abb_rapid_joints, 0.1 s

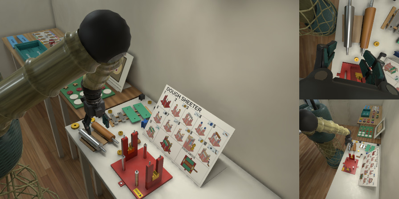R joints 128 19 44 132 -77 -45 -6, 500 -21 150, 0 0 -100, 99 15 0, 77. Torso joints 716. Base. Camera 342 -882 913, 36 73 -58, 91 -42 3
MoveAbsJ [128.3,19.2,44.3,131.8,-77.4,-45.4,-6.3], vmax, fine, tool0;
g_MoveTo 77.1;
Set_torso [716.3];
Set_base [0.0,0.0,0.0];

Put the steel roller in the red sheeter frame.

MoveAbsJ [124.2,15.9,44.2,131.6,-82.6,-43.7,-12.8], vmax, fine, tool0;
Set_base [0.1,0.0,0.0];
